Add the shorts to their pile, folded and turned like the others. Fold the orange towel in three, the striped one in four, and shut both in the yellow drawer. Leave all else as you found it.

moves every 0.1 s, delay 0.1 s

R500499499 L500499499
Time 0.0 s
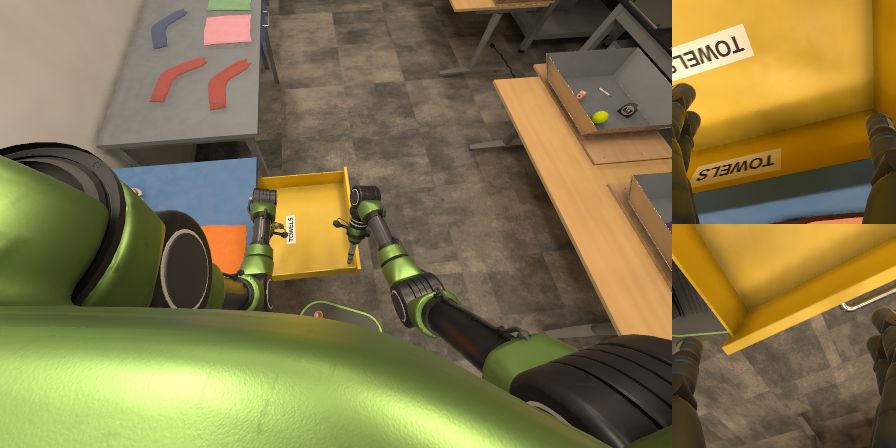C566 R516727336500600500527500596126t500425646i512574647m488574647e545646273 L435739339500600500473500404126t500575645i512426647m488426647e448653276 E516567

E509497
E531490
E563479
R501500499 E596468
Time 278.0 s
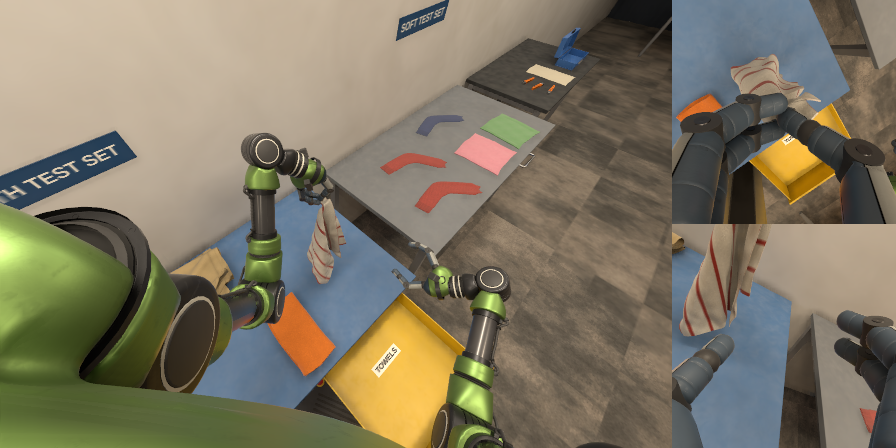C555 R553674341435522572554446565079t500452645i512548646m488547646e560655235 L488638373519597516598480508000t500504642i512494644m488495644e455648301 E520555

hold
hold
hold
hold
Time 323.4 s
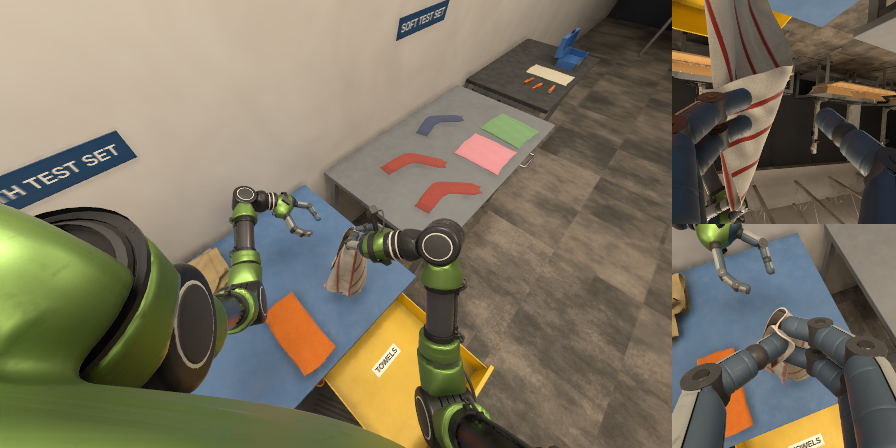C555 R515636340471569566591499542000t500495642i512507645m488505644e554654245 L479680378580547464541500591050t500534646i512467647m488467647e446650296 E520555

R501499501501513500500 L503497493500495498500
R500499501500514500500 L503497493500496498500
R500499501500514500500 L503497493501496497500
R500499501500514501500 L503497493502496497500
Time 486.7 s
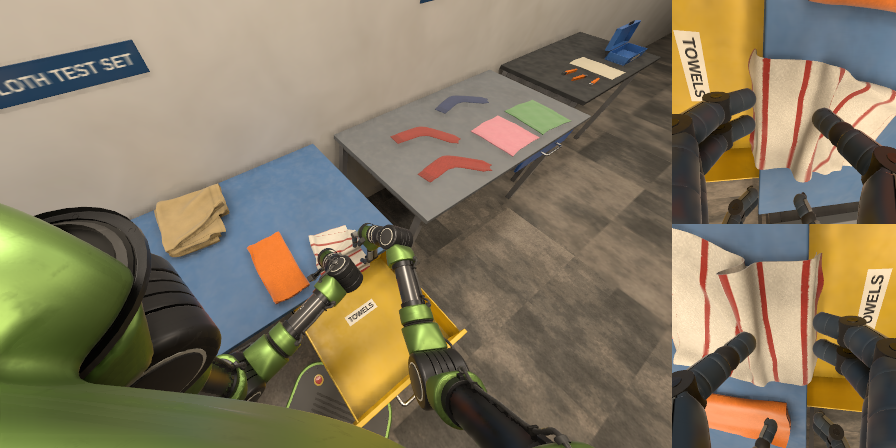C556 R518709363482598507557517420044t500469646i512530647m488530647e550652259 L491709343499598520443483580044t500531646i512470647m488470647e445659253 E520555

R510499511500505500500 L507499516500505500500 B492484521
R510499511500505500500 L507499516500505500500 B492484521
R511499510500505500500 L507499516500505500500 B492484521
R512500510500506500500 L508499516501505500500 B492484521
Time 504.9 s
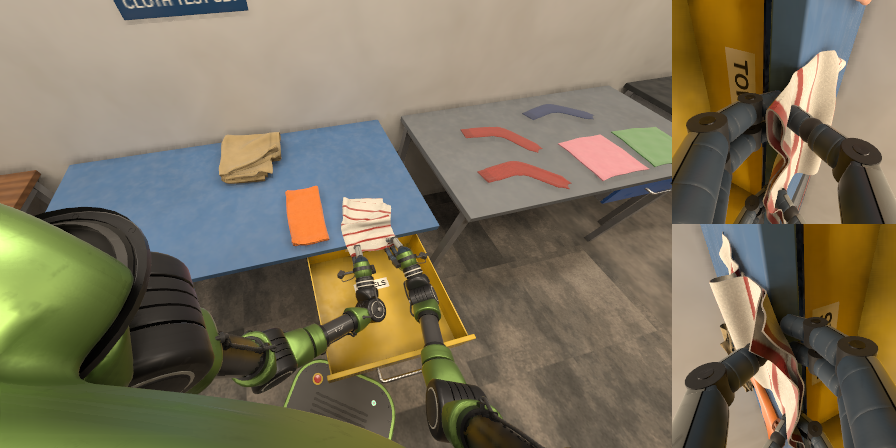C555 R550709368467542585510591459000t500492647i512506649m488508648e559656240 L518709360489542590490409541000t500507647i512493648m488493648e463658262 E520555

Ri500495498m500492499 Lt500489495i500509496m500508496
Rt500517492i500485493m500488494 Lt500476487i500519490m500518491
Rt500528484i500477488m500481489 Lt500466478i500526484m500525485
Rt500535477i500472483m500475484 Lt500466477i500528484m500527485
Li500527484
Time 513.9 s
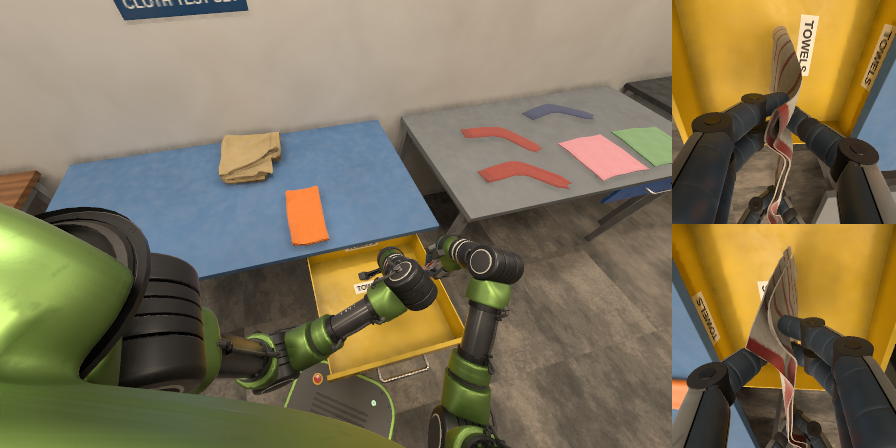C555 R568670324486598511523514404000t500493646i512504648m488505647e559658228 L536670316507598516476486596000t500506646i512495647m488495647e465658261 E520555

hold
hold
hold
hold
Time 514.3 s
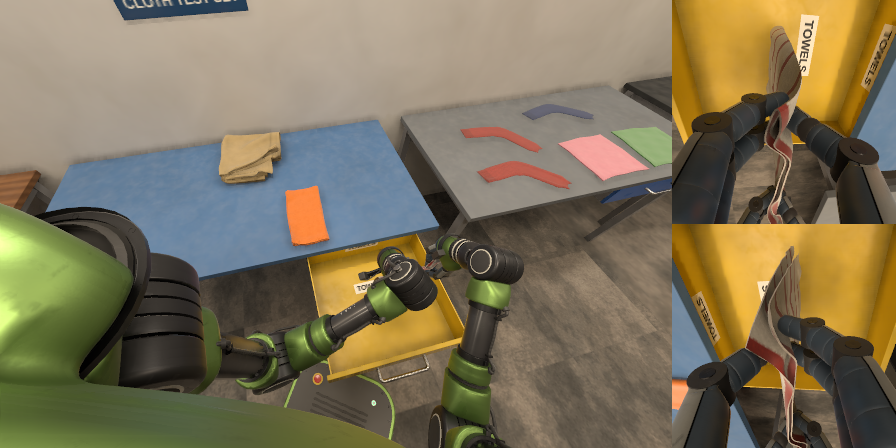C555 R568670324486598511523514404000t500493646i512504648m488505647e559658228 L536670316507598516476486596000t500506646i512495647m488495647e465658261 E520555

hold
hold
hold
hold
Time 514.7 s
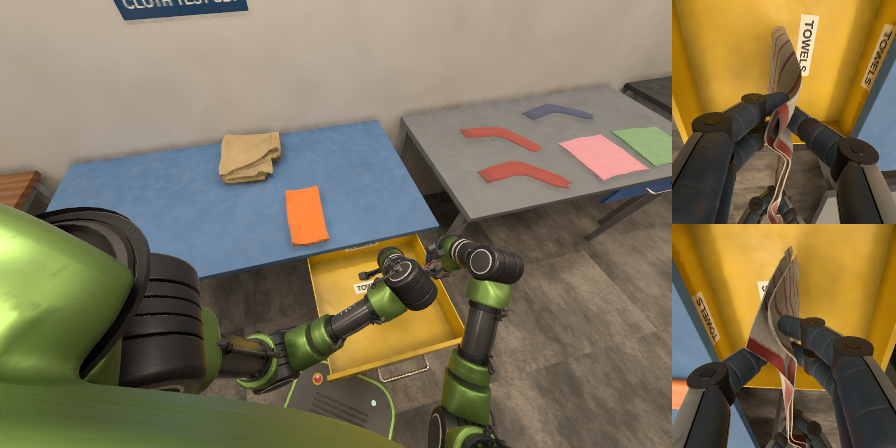C555 R568670324486598511523514404000t500493646i512504648m488505647e559658228 L536670316507598516476486596000t500506646i512495647m488495647e465658261 E520555

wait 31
L498499499
R501500497 L499499496
R502500493 L500500492501499500500
R502501489501499499500 L501501489
R502502488 L501502488502499501500
R502503488502499500500 L501503487
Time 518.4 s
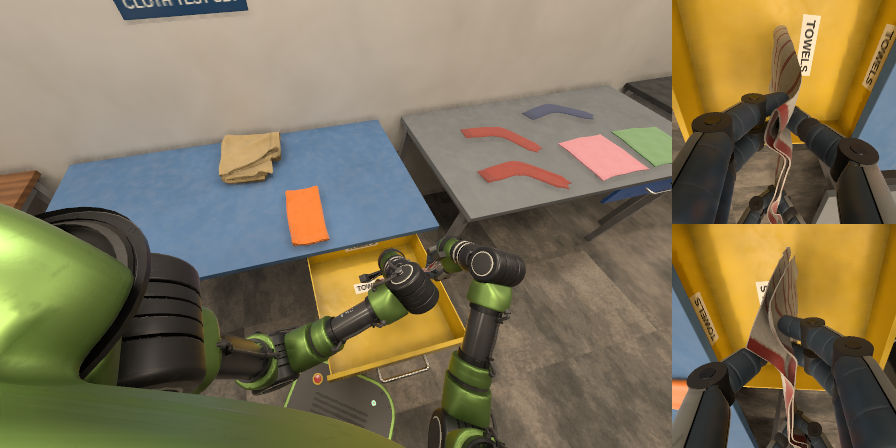C555 R568671322486598511523514404000t500493646i512504648m488505647e558659225 L536670314507598516476486596000t500506646i512495647m488495647e465658261 E520555

R503504488502499500500 L501504487502500501500
R503505489502499500500 L500505488
R502506489502499500500 L500506489502499501500
R502507491502499500500 L500507491502499501500
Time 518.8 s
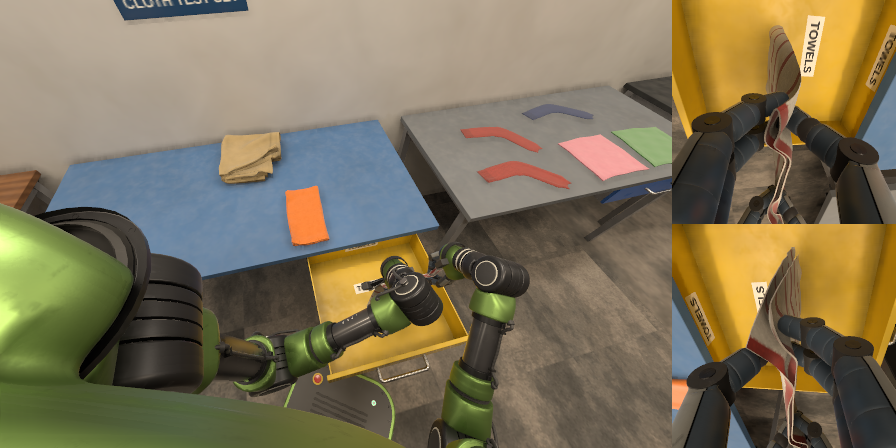C555 R569672318486598513524516404000t500493646i512504648m488505647e557659221 L537672310506598518476484596000t500506646i512495647m488495647e464658260 E520555

R501508493503499500500 L500509492502499501500
R501510495 L499510494
R501512497 L499512497502499500500
R500514499 L498514499
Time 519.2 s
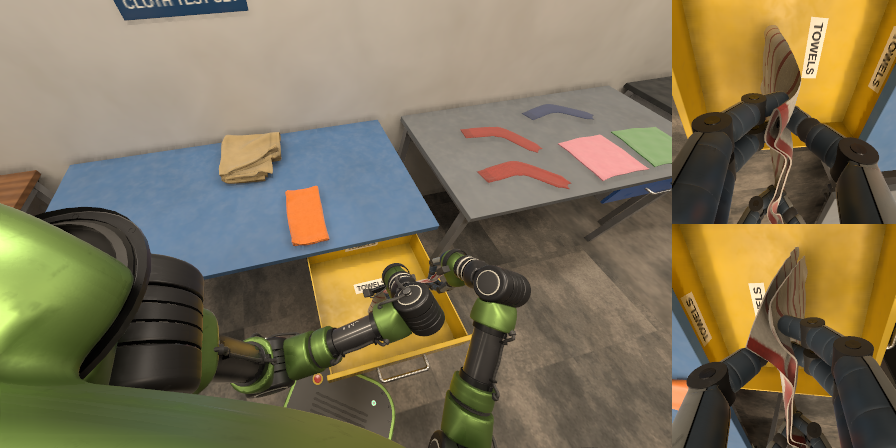C555 R570675316485598515524518405000t500493646i512504648m488505647e555659217 L538675308505598520476482595000t500506646i512495647m488495647e463658259 E520555

R500515501 L498515500
R499513504 L497514503500500500500
R498511507 L496511506
R496508512500499499500 L495508511
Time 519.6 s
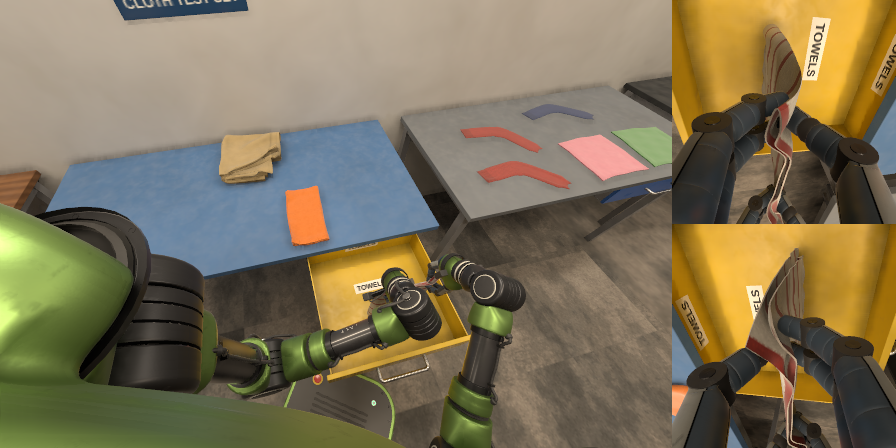C555 R570679317485598515524518405000t500493646i512504648m488505647e555659216 L538679309505598521476481595000t500506646i512495647m488495647e461658259 E520555

R496506516 L494507515499500500500
R495505519 L493506518
R495505520499500499500 L493506520499499500500
R495505520 L493505519
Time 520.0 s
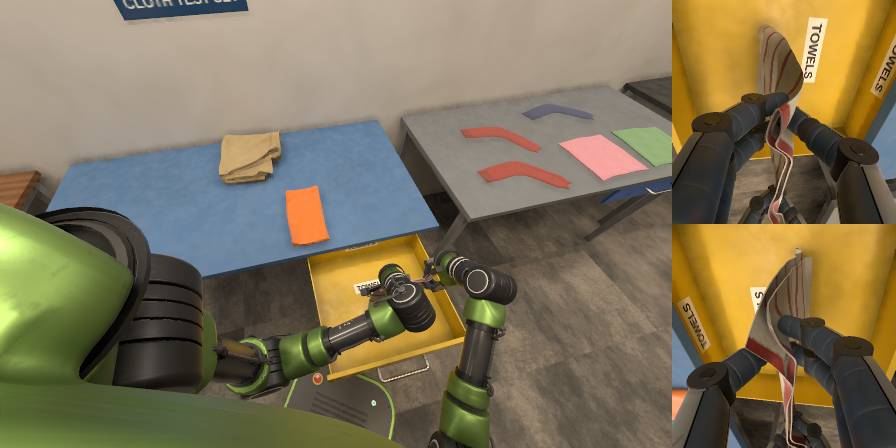C555 R568682322486598515524518405000t500493646i512504648m488505647e556659220 L537681314506598520476482595000t500506646i512495647m488495647e461658259 E520555

R495505518 L493505518
R495505518 L493505518500500500500
R495505517500499500500 L493505517
R495505517 L493506517499500500500
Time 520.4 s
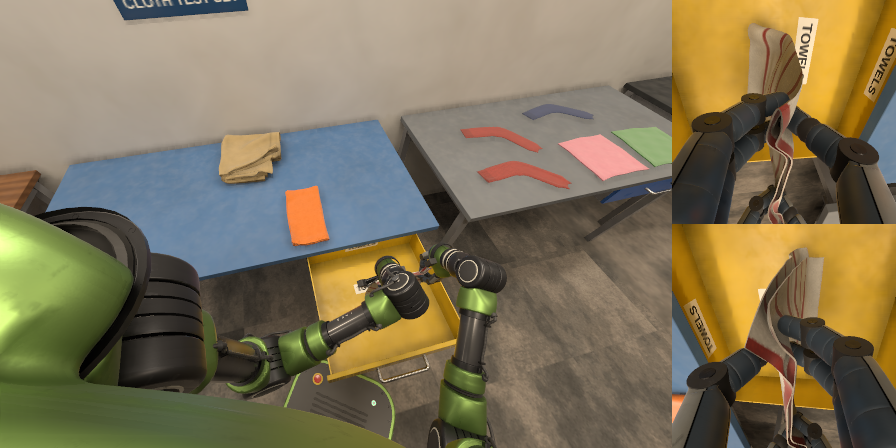C555 R567683327486598514524517404000t500493646i512504648m488505647e558659224 L535683319506598519476483596000t500506646i512495647m488495647e461658260 E520555

R496505517499499500500 L493506517
R496506517 L494506517499499500500
R496506517 L494507516
R496507516500500499500 L494507515
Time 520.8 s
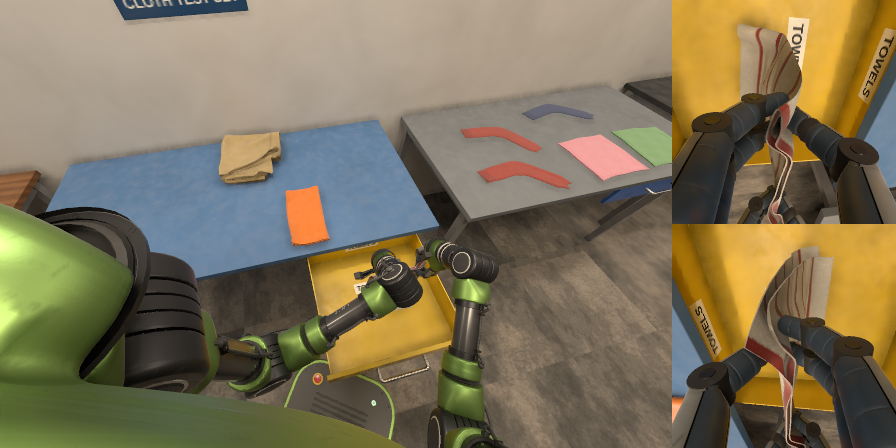C555 R565685333486598512524515404000t500493646i512504648m488505647e559658229 L534685325506598518476484596000t500506646i512495647m488495647e461658260 E520555

R496508515 L494508515
R496508514500500499500 L494509514499500500500
R496509513499499499500 L494509514
R497509513 L494509513
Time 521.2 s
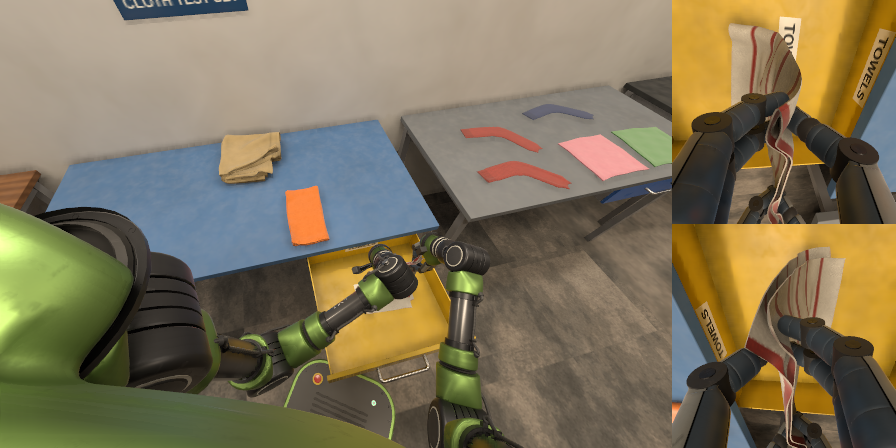C555 R564688337487598512524515404000t500493646i512504648m488505647e559658233 L532688330506598517476485596000t500506646i512495647m488495647e461658261 E520555

R497509513 L495509512
R497510512 L495510511500499500500
R497509511500500500500 L495510510
R498509510 L495510510499499499500
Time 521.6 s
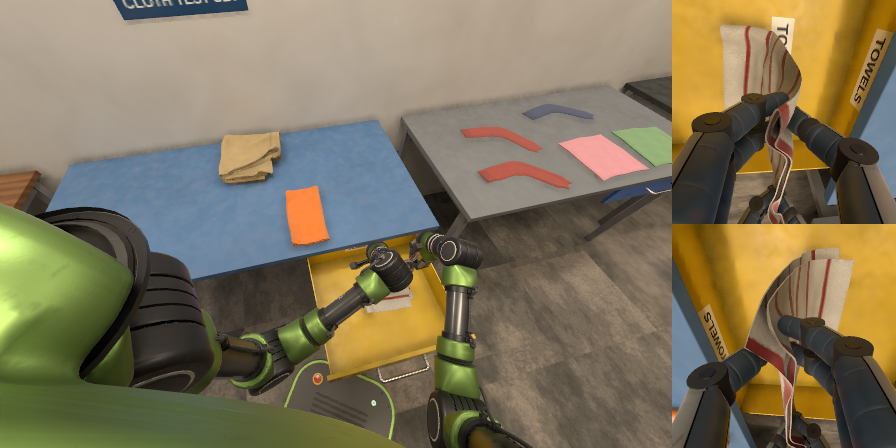C555 R563691341487599511525514404000t500493646i512504648m488505647e559657236 L531691333506599516476486596000t500506646i512495647m488495647e461658262 E520555

R498509509499500500500 L496509509
R498509508 L496509509
R498509508 L496509508
R498508508500499499500 L496509507
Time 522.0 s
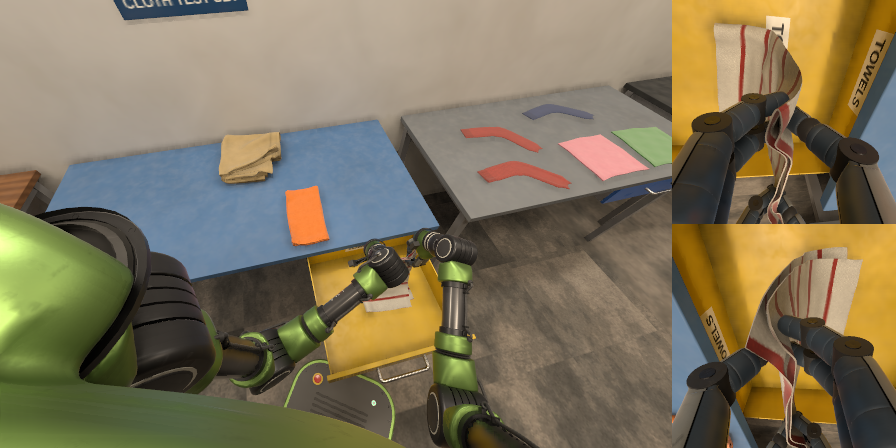C555 R562694344487599510524513404000t500493646i512504648m488505647e560657238 L530694336507599515475487596000t500506646i512495647m488495647e462658262 E520555

R499508507 L496508506
R499507506 L496507506
R499507505 L496507505
L497505503499500500500
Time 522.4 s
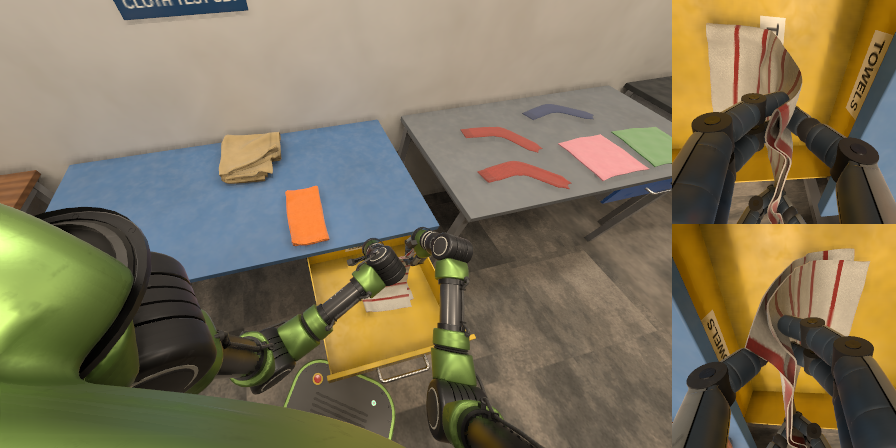C555 R562697347487599509524512404000t500493646i512504648m488505647e560656240 L530697339507599515475487596000t500506646i512495647m488495647e462658263 E520555

hold
hold
R500500500
hold
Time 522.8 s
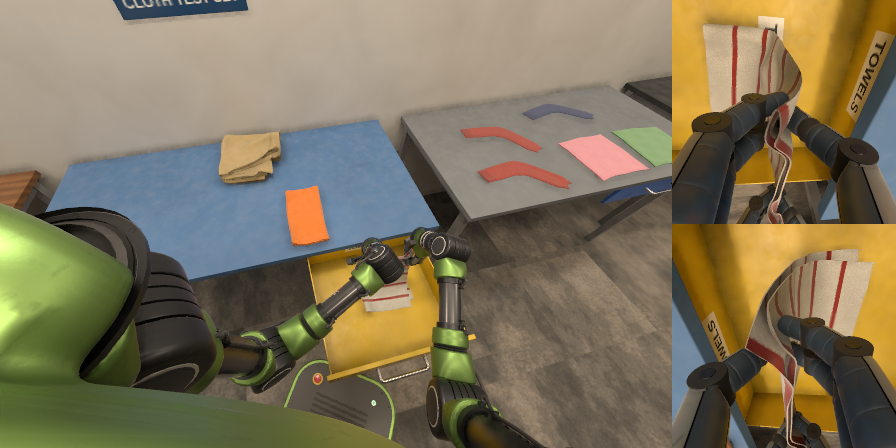C555 R562698347487599509524512404000t500493646i512504648m488505647e560656240 L530698339508599514476488596000t500506646i512495647m488495647e462658263 E520555

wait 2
R499502502 L497502502
R499504504 L497504504
R498506506499500500500 L496506506
R498506507 L496507507
R497507507 L496508508
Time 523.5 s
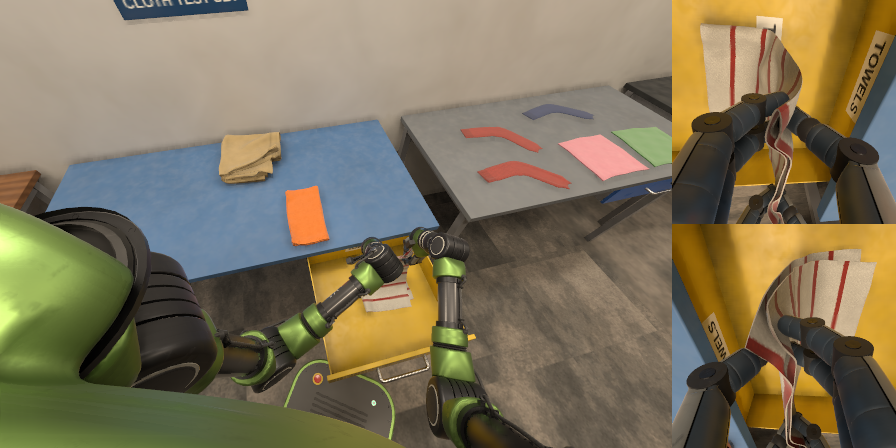C555 R561699349487599509524512404000t500493646i512504648m488505647e560656242 L529699340507599514476488596000t500506646i512495647m488495647e462658263 E520555

R497508507 L496509508
R497510507 L496510508
R497511508499499500500 L496511508
R497512508 L496512508
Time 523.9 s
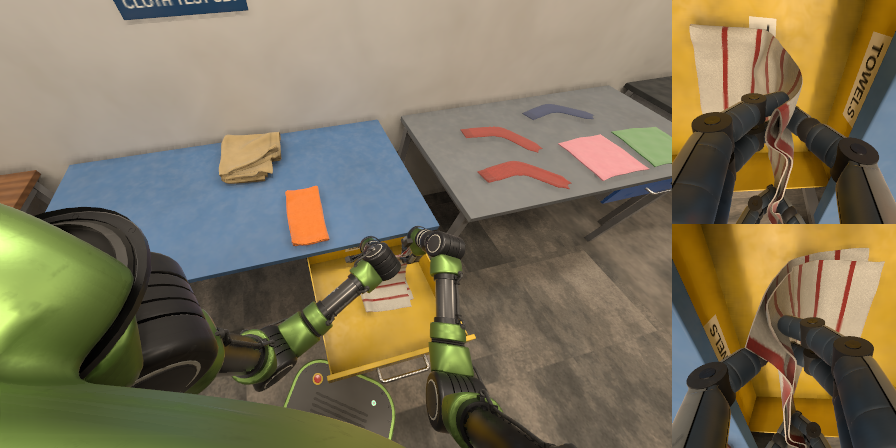C555 R561702351487599508524511404000t500493646i512504648m488505647e560655244 L529702343507599514476488596000t500506646i512495647m488495647e462658264 E520555

R497512509 L496513508499499501500
R497513508 L496514509
R497514509 L496515509
R497515509 L496516509500500500500
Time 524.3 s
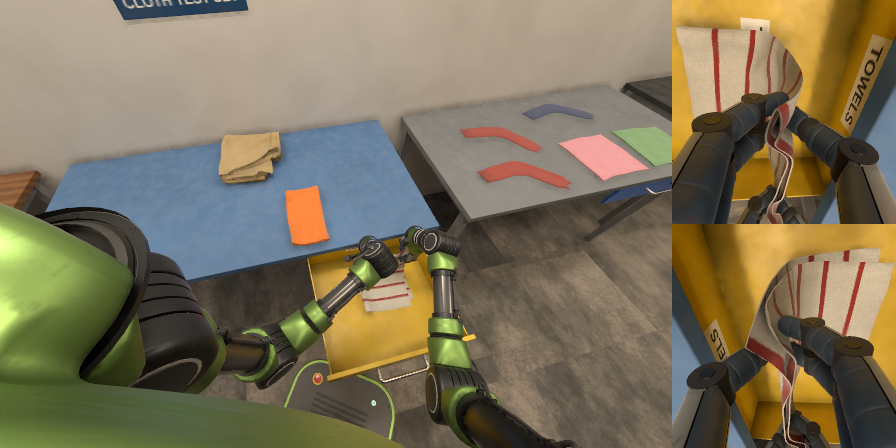C555 R560706354487599507524510404000t500493646i512504648m488505647e560654247 L528706346507599513475489596000t500506646i512495647m488495647e463658265 E520555

R497517508 L496517508
R498517506 L496516507
R498516503501500500500 L497515504501500500500
R500513498503500500500 L498514498503500501500
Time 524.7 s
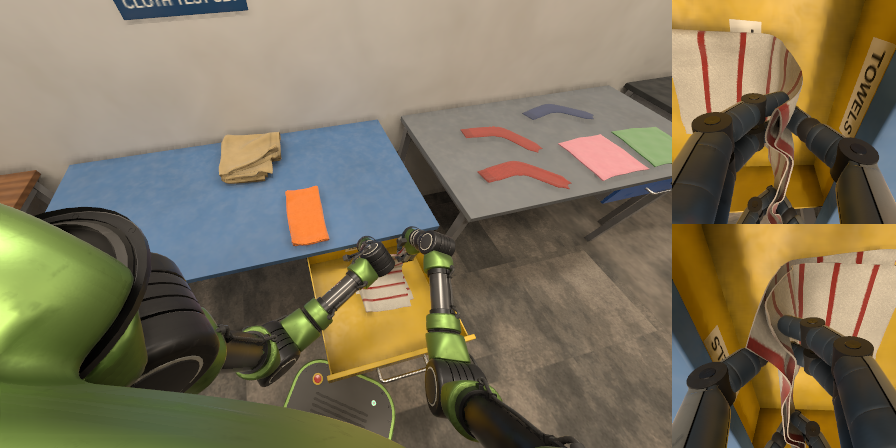C555 R559712356487599507524510404000t500493646i512504648m488505647e560653249 L527711349507599513476489596000t500506646i512495647m488495647e464657266 E520555

R501511493504500500500 L500512493504500501500
R503510488505500501500 L501511487505499501500
R503508485506499501500 L502509485506499501500
R504508484506499501500 L502508484506500501500
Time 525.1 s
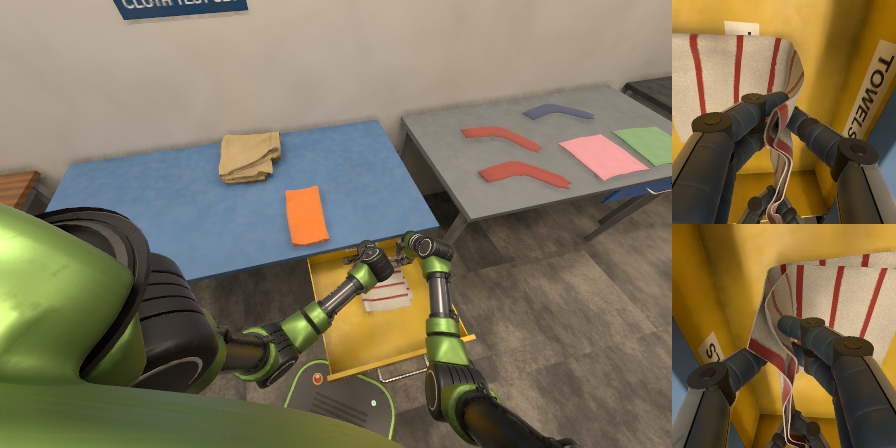C555 R559716354487598511524514404000t500493646i512504648m488505647e560655245 L528715346506598517476485596000t500506646i512495647m488495647e462658264 E520555

R504507484506499501500 L502508484506500502500
R504507484506500502500 L502507484506500502500
R504506484507500502500 L503507484507500502500
R504506484507500501500 L503506484507500501500
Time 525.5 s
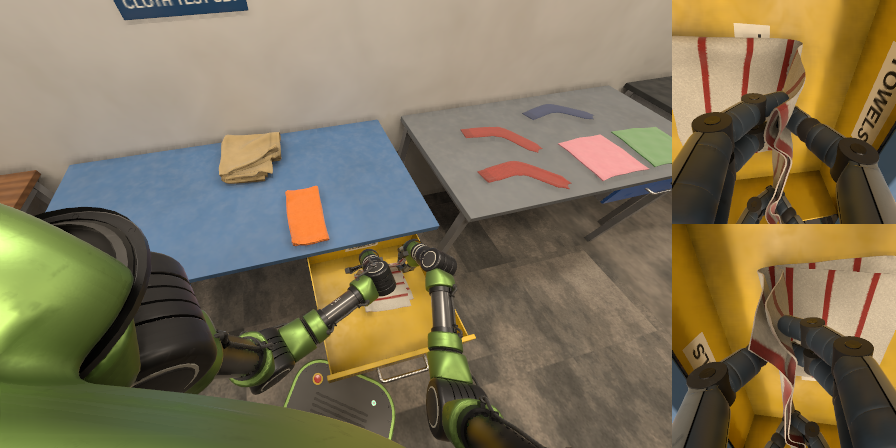C555 R561718350485597517524521405000t500493646i512504648m488505647e559657237 L529718342504597523476478595000t500506646i512495647m488495647e461658262 E520555

R504505485507500501500 L502506484506500501500
R503506484506500501500 L502506484506499501500
R503506485506500501500 L502507485506499502500
R503507486506499501500 L502508486506500502500
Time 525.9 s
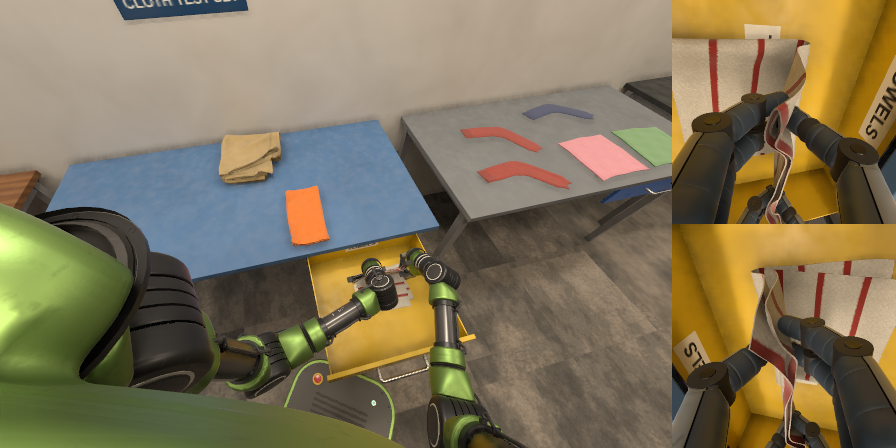C555 R562720345483596524523528407000t500493646i512504648m488505647e559658230 L530720337503595530476471593000t500506646i512495647m488495647e459658260 E520555

R504508487506500502500 L501508487506500502500
R503508487507499502500 L501509487506500502500
R503509487507500502500 L501509487506500502500
R503509488507500501500 L501509488506500501500
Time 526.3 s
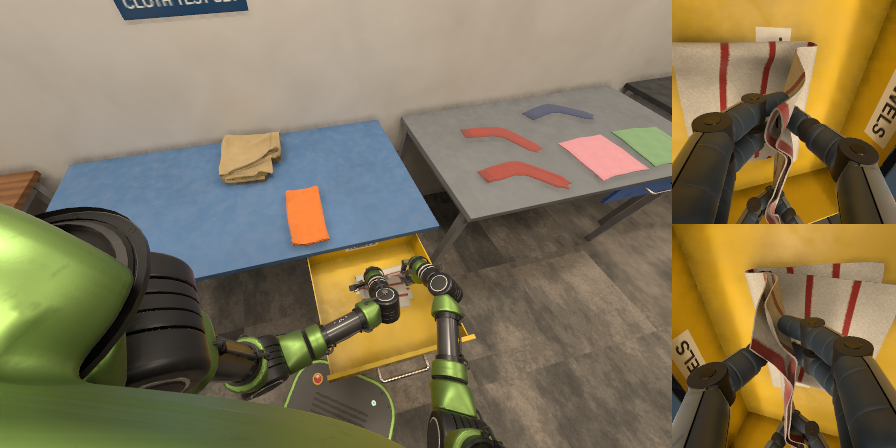C555 R563722341481593530523534409000t500493646i512504648m488505647e558659225 L531722333501593536477465591000t500506646i512495647m488495647e459658259 E520555

R503509489506500501500 L501509488506500501500
R503509490506500501500 L501510490506500501500
R502509491506500501500 L501510490506500502500
R502510491505500501500 L500510492506500502500
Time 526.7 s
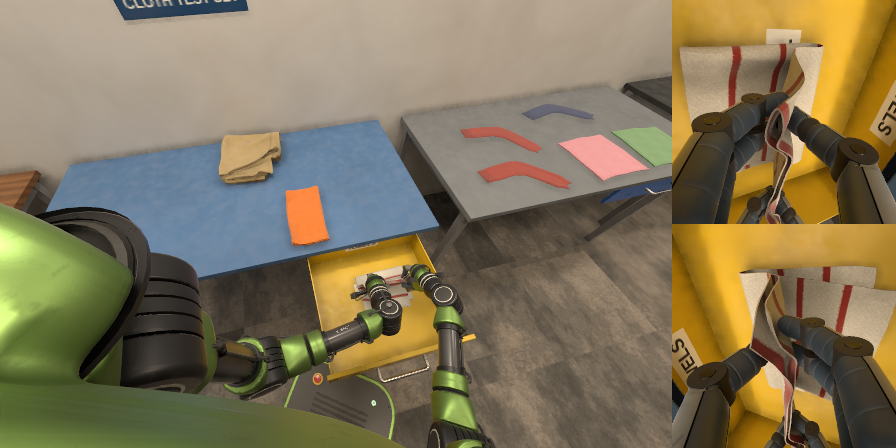C555 R564725338480591536522541411000t500493646i512504648m488505647e557659221 L532725330500591542478459588000t500506646i512495647m488495647e459658259 E520555

R502509493505500501500 L500509492505500501500
R502509493505500501500 L500509493505499501500
R502509494505500501500 L500509494505499501500
R502508495505500501500 L500509494504500501500
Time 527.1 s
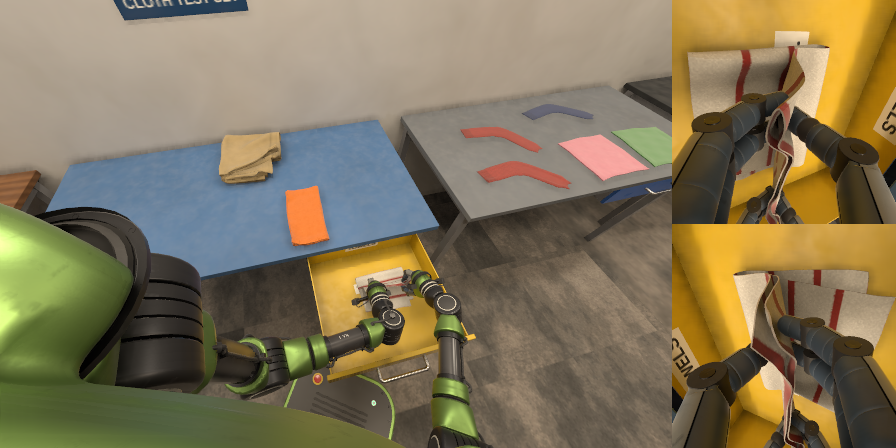C555 R564728335478589541522545414000t500493646i512504648m488505647e556659219 L532728328498588548478453586000t500505646i512495647m488495647e461658259 E520555

R502508496505500501500 L499509495504500501500
R501507496 L499508495504500501500
R501507496504500500500 L499507496
hold
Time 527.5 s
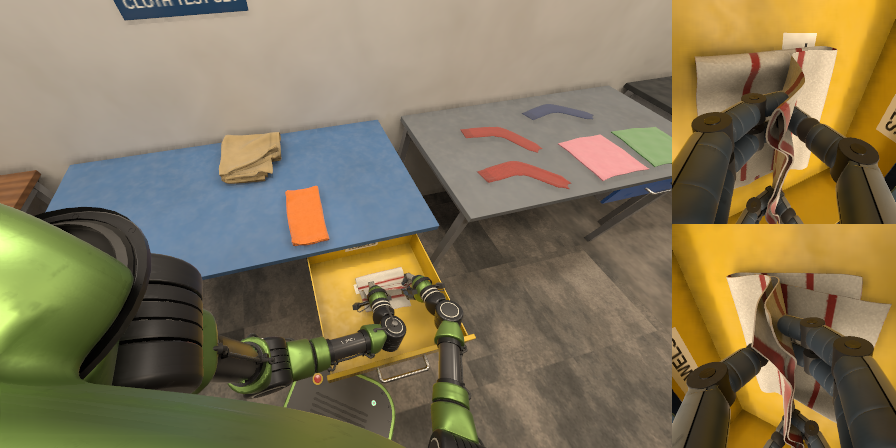C555 R565731334477586545521549416000t500493646i512504648m488505647e556659218 L533731326497586551479449584000t500505646i512495647m488495647e462658259 E520555

hold
L498501499501500500500
hold
hold
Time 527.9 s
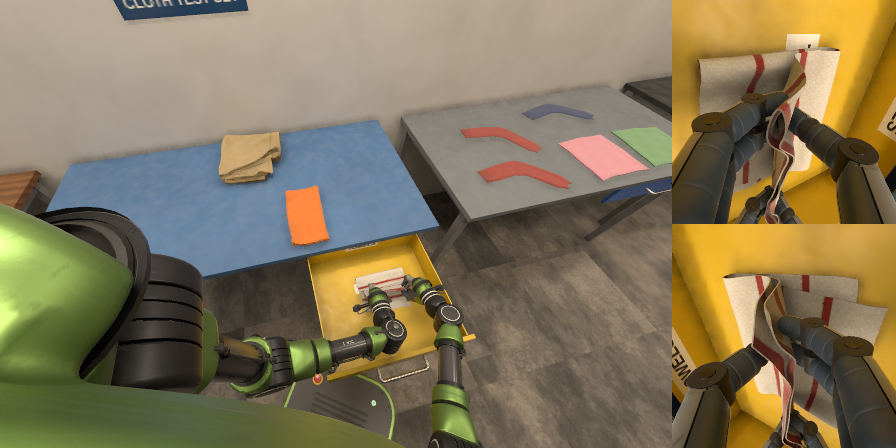C555 R565732334477586546521551417000t500494646i512504648m488505647e556659218 L533732326497585552479448583000t500505646i512495647m488495647e463658259 E520555

hold
R500501499 L499503497500500500500
R500504498500501500500 L500505495499500500500
R501506496 L500507493
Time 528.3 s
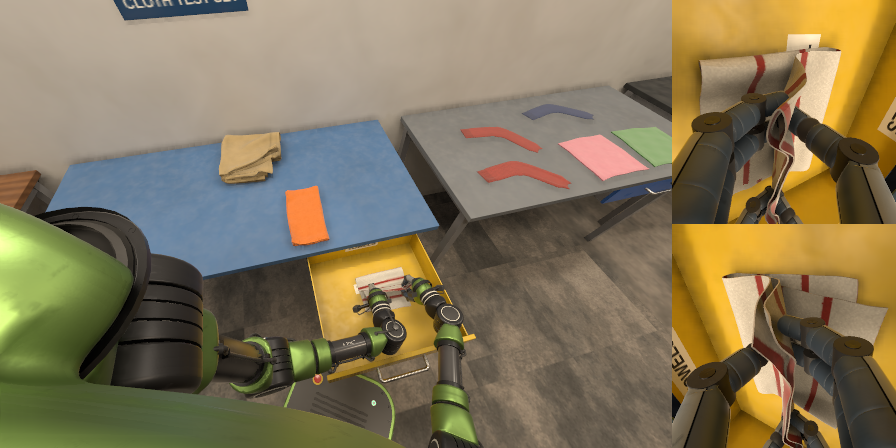C555 R565732333477586546521551417000t500494646i512504648m488505647e556659218 L533732326497585552479448583000t500505646i512495647m488495647e463658259 E520555

R501506495499501500500 L500507493498500499500
R502505494499500499500 L500506493498500499500
R501504495498500499500t500531479i500473484m500476486 L500505494498500499500t500468479i500526485
R501503496t500524486i500480489m500483490 Lt500476485i500519489m500519489
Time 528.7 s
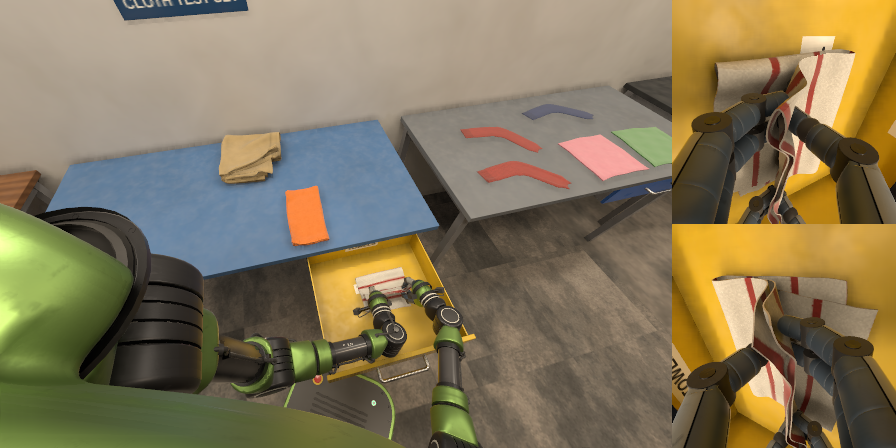C555 R565734332478586545521550416000t500493646i512504648m488505647e556659217 L534734323498586550479450584000t500505646i512495647m488495647e463658259 E520555

R500501499t500510494i500493495m500493496 L499502499499500500500t500490495i500508496m500507496
Rt500493499i500509498m500508499 Lt500508499i500492499m500492499
R500499501t500498500i500504499m500502500 L498499501t500503499i500498499m500498499
R500498501t500488500i500512499m500511499 Lt500512499i500489499m500490499
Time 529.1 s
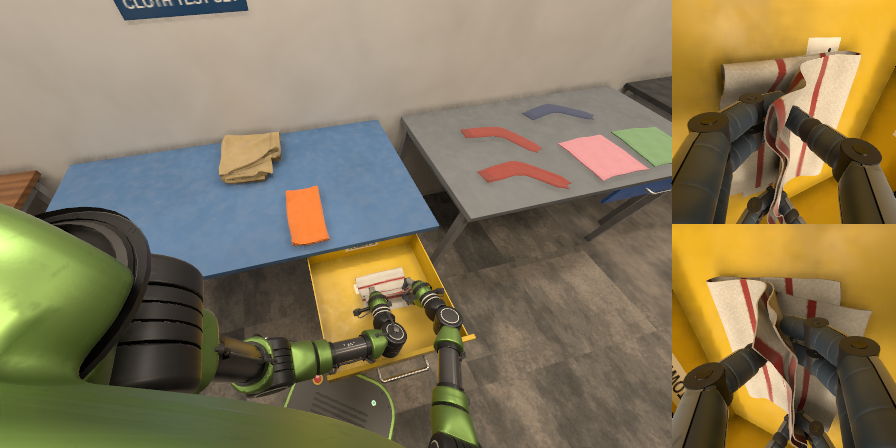C555 R565735331478587545521549415001t500491645i512508646m488509646e556659217 L533735323498587549479451585000t500509645i512492646m488491646e463658259 E520555

Rt500494500i500506500m500506500 L499497500t500505500i500495500m500495500
R499497499t500490500i500510500m500510500 L500497499t500510500i500489500m500490500
R499497498t500496500i500504500m500504500 L500497498t500504501i500495501m500495501
R500497496t500493500i500507500m500507500 L501497497t500508500i500492500m500492500
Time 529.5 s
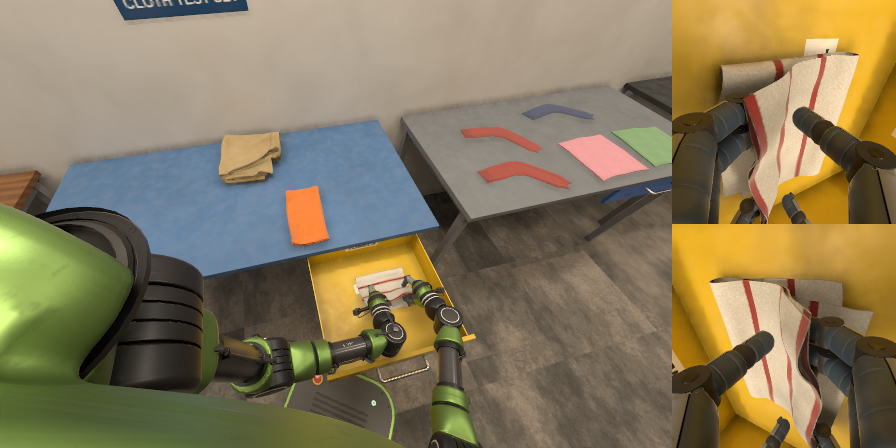C555 R565734331478587545521549415019t500481645i512517646m488517646e556659217 L533734323498587549479451585018t500518645i512483646m488483646e463658259 E520555

R500497495t500496500 L501497496t500504500i500496500m500496500
R501496494t500494500i500507500m500507500 L501497494t500507500i500493500m500493500
R501496493 L501496493t500504500i500496500m500496500
R501496492t500494500i500506500m500506500 L501496492t500506500i500494500m500494500
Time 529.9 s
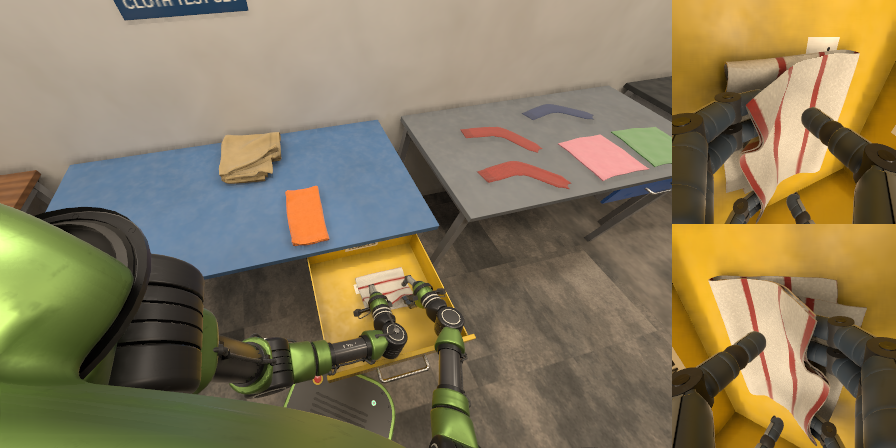C555 R566733330478587545521549415031t500475645i512524646m488524646e555659215 L534733322498587550479451585031t500525645i512477647m488477647e463658259 E520555

R501496492 L501495491
R501494491t500495500i500505500m500505500 L501495491t500505500i500494500m500494500
R502494491t500496500i500504500m500504500 L502494491i500496500m500496500
R502493490t500496500i500505500m500504500 L502493491t500505500i500495500m500495500
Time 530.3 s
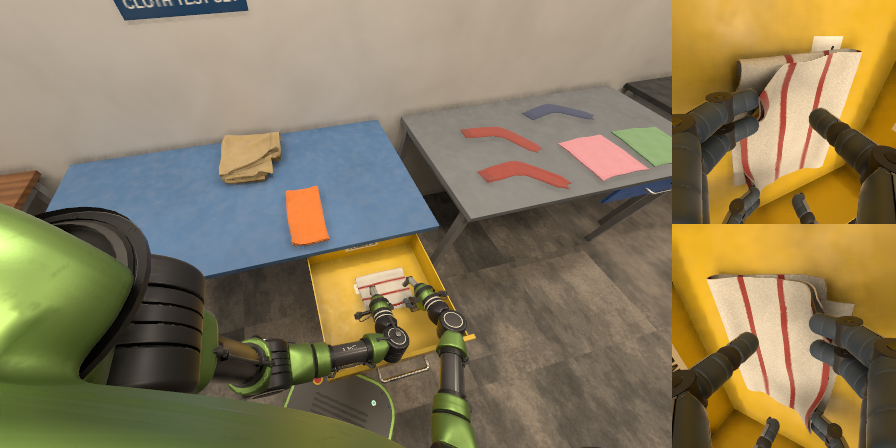C555 R566732327478587545521549415042t500470645i512529646m488529646e554659213 L534732319498587549479451585042t500530645i512471647m488471647e462658258 E520555

R502491491t500496500i500504500m500504500 L502491490
R502489491 L501489491t500504500i500497500m500497500
R501486491 L501487491t500502500
R501484492 L501484492
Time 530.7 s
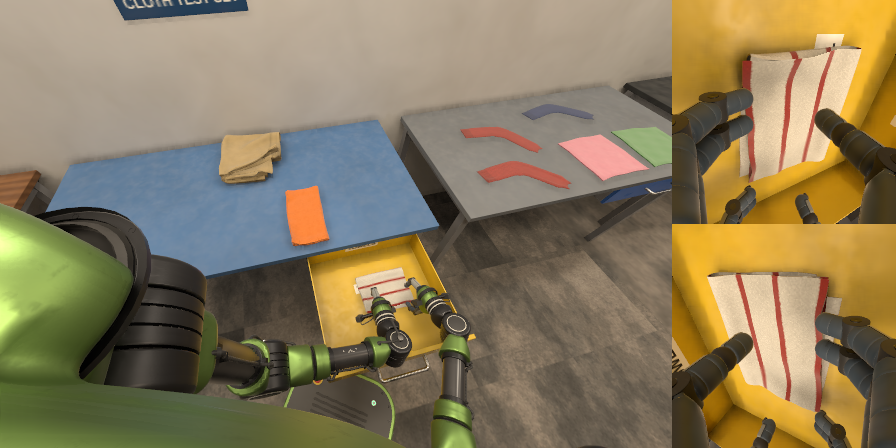C555 R567729324478587545521549415049t500466645i512532646m488532646e552658210 L535729316498587550479451585049t500534645i512468647m488468647e461658258 E520555

R501481493 L501482493
R501479495 L501479495
R500477496 L501477497
R499475499 L500475499
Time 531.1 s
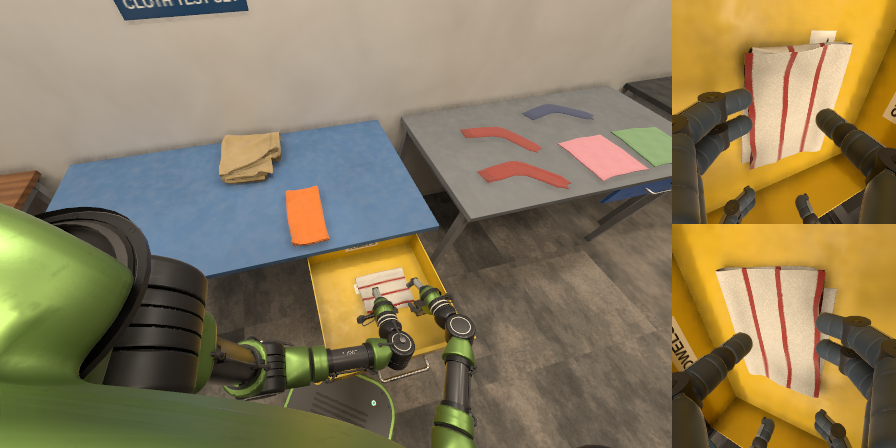C555 R568722323478587545521549415049t500466645i512533646m488533646e551658207 L536723315498587549479451585049t500534645i512468647m488468647e459659257 E520555

R499475501 L499475501
R498477502 L498477502
R498479503 L498478503
R498482503 L498482503
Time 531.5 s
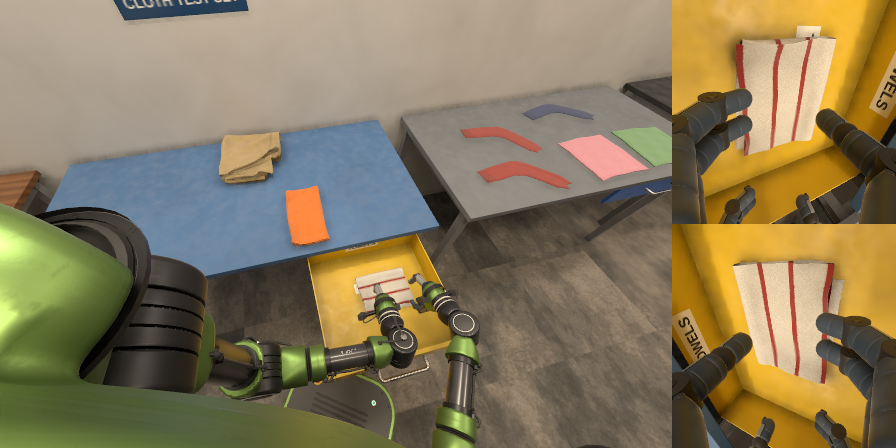C555 R567715323478587545521549415049t500466645i512533646m488533646e551658206 L536715315498587549479451585049t500534645i512468647m488468647e457659257 E520555

R499485503 L499486503
L499491502
hold
hold
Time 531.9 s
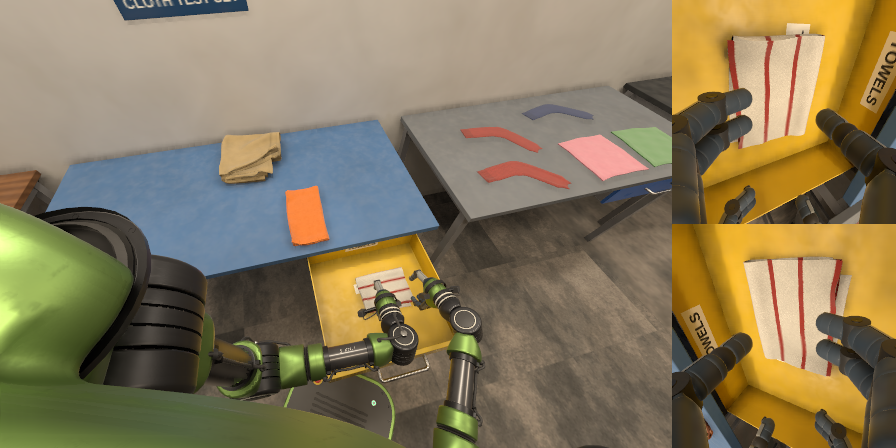C555 R567711324478587545521549415049t500466645i512533646m488533646e551658206 L535711316498587549479451585049t500534645i512468647m488468647e457659257 E520555

hold
R499499499
hold
R498498499 L498497499t500501500i500498500m500498500
R495496500501500499500 L496492500499500500500
R493493500 L493487502t500502500i500498500m500498500
R490492500502500498500 L491484503498500499500
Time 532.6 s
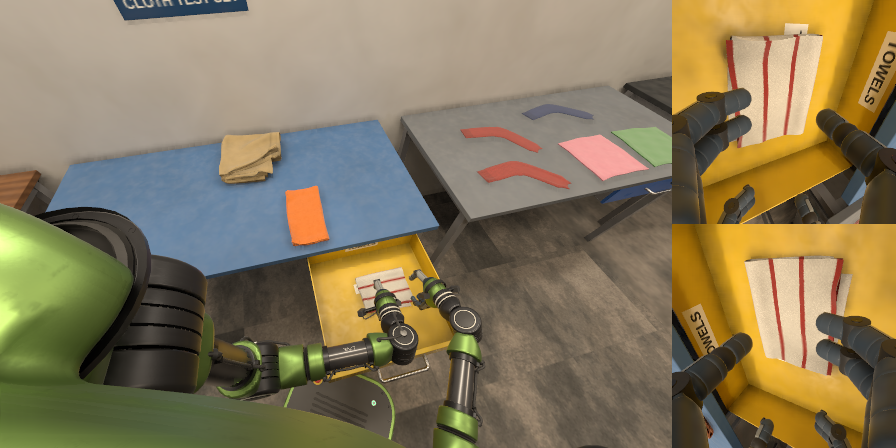C555 R567711324478587545521549415049t500466645i512533646m488533646e551658205 L535710316498587549479452585051t500535645i512466647m488466647e456659257 E520555

R489491500502501498500 L490482504498500499500t500502500i500498500m500498500
R488491500503501498500 L490480505498500499500t500502500
R488490500503501499500 L489479505498500500500t500503500i500497500m500497500
R487490500503501499500 L488479506497500500500t500502500i500498500m500498500
